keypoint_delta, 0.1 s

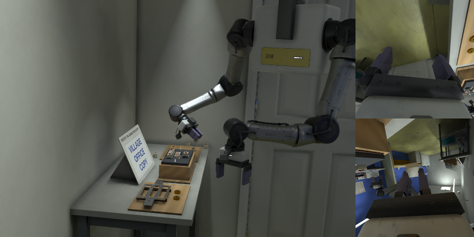R 118 480 1977, 66 57 -49, 59 1 81, 19. L 212 474 1353, 0 100 0, -79 0 62, 94. Base. Camera 612, 1 19 98, 100 -3 0

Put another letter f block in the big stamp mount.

R486526497493443461478443423 L500500500 B500500500
